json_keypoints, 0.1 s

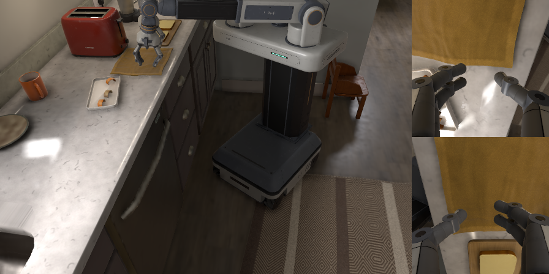R 436 -380 980, 1 0 -100, 56 -83 0, 39, tips 0 -28 145, 12 28 146, -12 28 146. L 558 -274 982, 12 -18 -98, -54 81 -22, 40, tips 0 29 146, 12 -28 146, -12 -28 147. Camera 1281 789 1682, -51 -53 -68, -67 74 -7
{"right": {"points": [435.5, -380.4, 1100.2, 419.8, -355.5, 980.2, 452.9, -404.2, 980.2], "thumb": [0.0, -28.4, 145.1], "index": [11.5, 27.5, 146.2], "middle": [-11.5, 27.5, 146.2]}, "left": {"points": [543.6, -252.0, 1099.0, 541.2, -249.5, 975.4, 573.9, -298.4, 988.5], "thumb": [0.0, 29.3, 145.7], "index": [11.5, -28.1, 146.3], "middle": [-11.5, -28.2, 147.0]}}

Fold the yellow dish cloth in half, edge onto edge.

{"right": {"points": [425.1, -425.7, 1089.2, 409.7, -401.5, 969.0, 442.7, -450.7, 969.4], "thumb": [0.0, -28.7, 145.1], "index": [11.5, 28.1, 146.1], "middle": [-11.5, 28.1, 146.1]}, "left": {"points": [552.4, -301.7, 1091.1, 550.2, -299.4, 967.4, 583.3, -347.9, 980.6], "thumb": [0.0, 29.5, 145.9], "index": [11.5, -28.2, 146.2], "middle": [-11.5, -28.0, 147.0]}}
